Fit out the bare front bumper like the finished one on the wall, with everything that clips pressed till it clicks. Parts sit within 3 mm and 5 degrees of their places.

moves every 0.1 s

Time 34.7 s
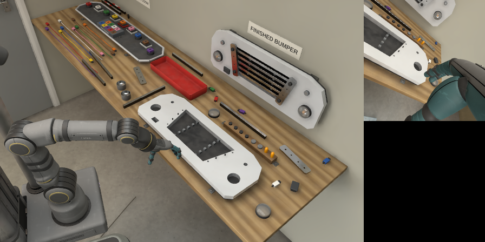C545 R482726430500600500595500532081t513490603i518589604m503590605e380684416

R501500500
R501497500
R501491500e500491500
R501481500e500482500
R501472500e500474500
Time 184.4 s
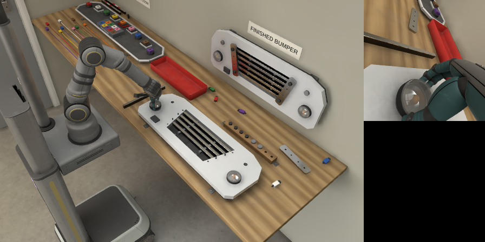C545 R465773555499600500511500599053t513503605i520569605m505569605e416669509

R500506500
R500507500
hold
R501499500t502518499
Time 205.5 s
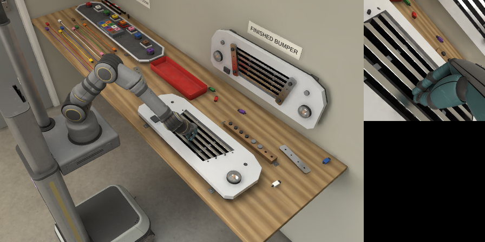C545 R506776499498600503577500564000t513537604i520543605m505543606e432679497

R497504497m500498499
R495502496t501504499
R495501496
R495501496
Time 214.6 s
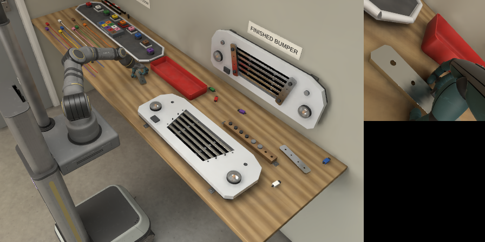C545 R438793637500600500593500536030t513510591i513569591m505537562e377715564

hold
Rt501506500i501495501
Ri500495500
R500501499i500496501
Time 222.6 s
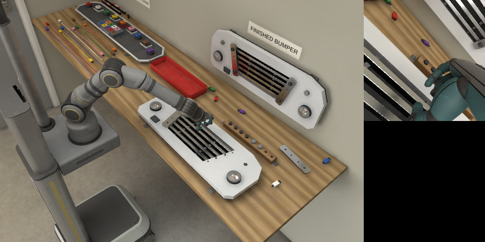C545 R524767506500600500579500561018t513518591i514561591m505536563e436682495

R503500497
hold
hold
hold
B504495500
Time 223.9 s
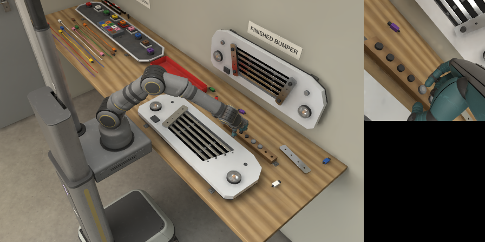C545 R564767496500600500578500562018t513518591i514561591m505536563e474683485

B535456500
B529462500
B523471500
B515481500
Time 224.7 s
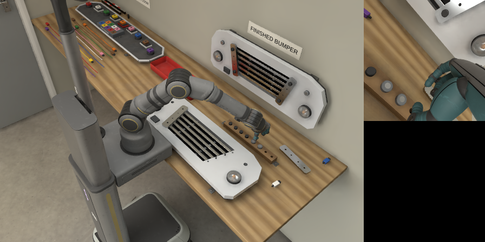C545 R583767492500600500578500562018t513518591i514561591m505536563e496683479

hold
hold
hold
R503512502
R506525504
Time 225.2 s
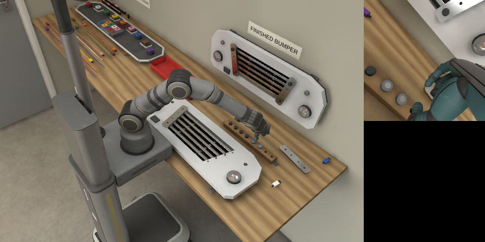C545 R584769492500600500578501562018t513518591i514561591m505536563e497684479

R508540505
R509547505
R507546504
R504538502
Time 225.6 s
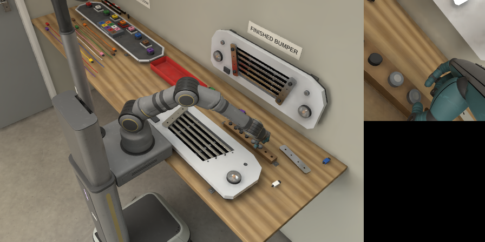C545 R587783493499600500578501563018t513518591i514561591m505536563e503691478

R501523501
R500511501
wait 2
Ri499501501
hold
Rt501505500i500496501
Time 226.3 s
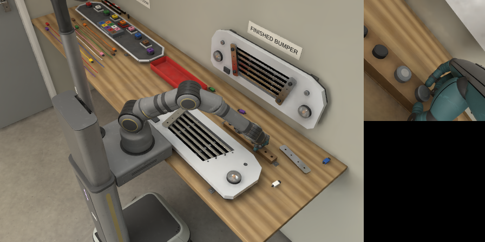C545 R587787493500600500578500562018t513518591i514561591m505536563e505694477

hold
hold
Ri501496501
Ri500496501
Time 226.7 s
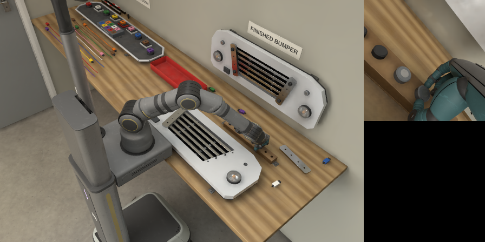C545 R587787494500600500578500562012t514522591i514557591m505536563e505694477

Rt500498500i501496501
Rt500499500i500499500
Rt500505498i501495498m500500498
Rt501511496i501492496m500500497
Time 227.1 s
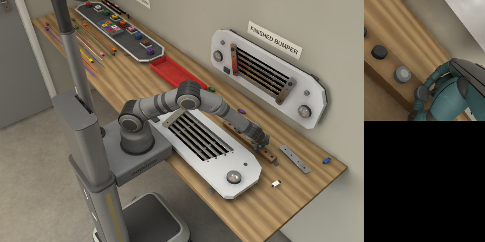C545 R587787494500600500578500562011t514522590i515555591m505536563e505694477

Rt501512495i502490495
R500496500t501511496i502489496m500500497
R500486500t501512496m500500497
R499471500t501509497i501490497
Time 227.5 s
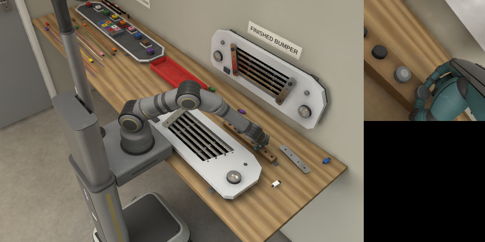C545 R587786493500600500578500562009t514524590i515554591m505536559e505694477

R498454498t501505498i501494498m500500497
R492449488
R481453472i501494497m500500497
R470466455t500506498
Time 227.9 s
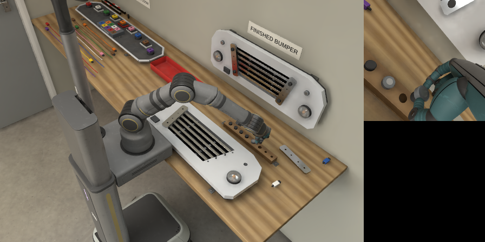C545 R585772490500600500578500562009t515523590i515554592m505537556e498686478

R462480443t500507497i501493496m500500498
R460492440t500508497i501491496m500501498
R462498443t501510496i502490495
R470505455t501511496i502489495
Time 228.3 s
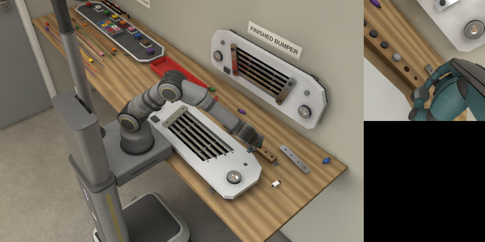C545 R572767472500600500578500562010t515523590i515554591m505537553e489679471

R481512472t501511495
R491515486500500500500
Ri502489494
hold
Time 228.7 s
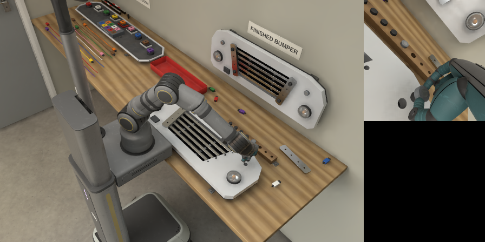C545 R567771464500600500578500562010t515524590i515554591m505538553e488679467

hold
hold
R500501501
R500502501
R499504500
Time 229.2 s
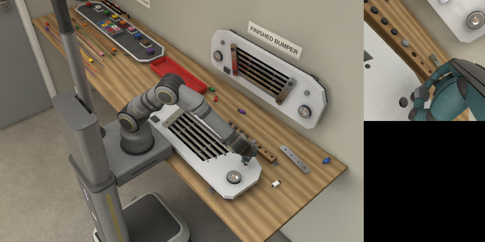C545 R567771464500600500578500562010t515524590i515554591m505538553e488679467

R499506500
R498507500
R498507500
R498507500
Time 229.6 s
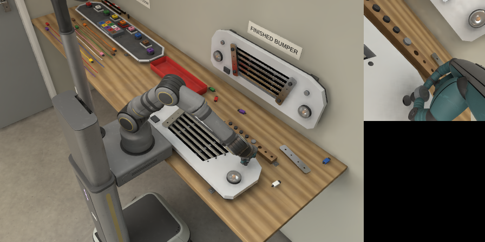C545 R566773464500600500578500562010t515524590i515554591m505538553e489680467

R498507500
R498506500
R499506500
R499505500
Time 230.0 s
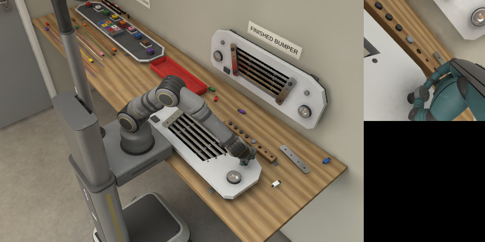C545 R566775464500600500578500562010t515524590i515554591m505538553e489681466

R500505500
R500504500
R500504500
R500505500
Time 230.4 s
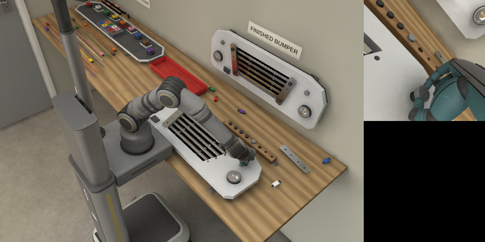C545 R566777464500600500578500562010t515524590i515554591m505538553e490681465

R500506501
R500507500
R500507500
R501506500
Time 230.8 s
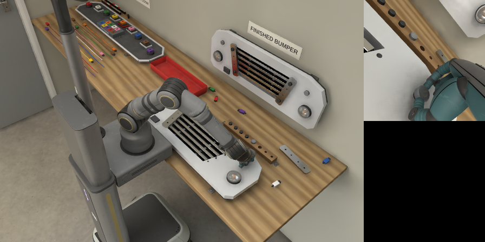C545 R566779464500600500578500562010t515524590i515554591m505538553e490682465

hold
R500502500
hold
hold
Rt500508497i502491496
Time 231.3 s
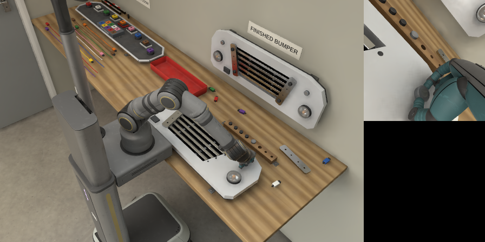C545 R566780464500600500578500562010t515524590i515554591m505538553e491683464

R500500500t500503499i501497499
Rt500499500i500501500
R500499501t500498500
R501494501t500497500i499502500
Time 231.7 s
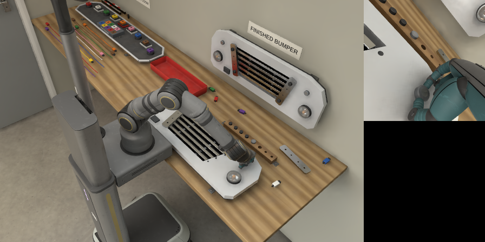C545 R565780464500600500578500562011t515523590i515556591m505538553e491683464

R501489502t500497500i500502500
R504488504t500497500i500503500
R508491508t500499500m500500502
R510496510t499500500m500500505
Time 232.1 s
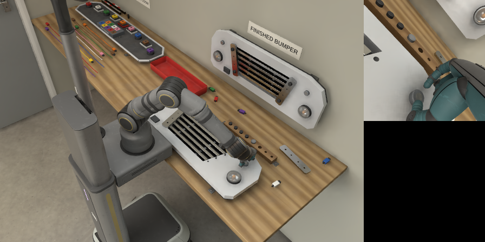C545 R566777465500600500578500562016t515519590i515558591m505538553e490681466

R510499511t499500500m500498506
R507502508m500499506
R505504504m500500505
R502506502
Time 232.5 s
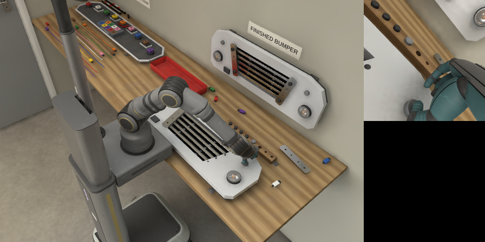C545 R569777467500600500578500562015t514519590i514559592m505536560e491682467

R501507501
R500506501
R500508501
R500509501
